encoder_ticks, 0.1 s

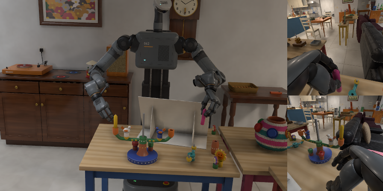R joints -3 44 -11 110 67 -50 15, 520 -227 155, -8 57 -82, 99 16 1, 39, tips 17 19 124, 26 75 125, 6 75 125, -13 40 67. L joints 9 44 -17 111 21 -61 80, 621 285 247, 30 -42 -85, -82 -57 0, 10, tips 16 -34 123, 25 -61 125, 6 -59 125, -14 -42 56. Torso joints 736. Base. Camera 2115 69 754, -96 -7 -28, -8 100 3
2017,2548,1917,3298,2812,1480,2224,39,17,19,124,26,75,125,6,75,125,-13,40,67,2147,2549,1855,3311,2284,1358,2953,10,16,-34,123,25,-61,125,6,-59,125,-14,-42,56,736,0,0,2048

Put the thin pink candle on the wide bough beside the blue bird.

2018,2548,1917,3296,2814,1481,2222,39,17,20,124,26,75,125,6,74,125,-13,40,68,2234,2501,1788,3272,2263,1333,2958,0,21,-65,109,24,-44,117,6,-42,116,-13,-43,56,737,0,0,2048
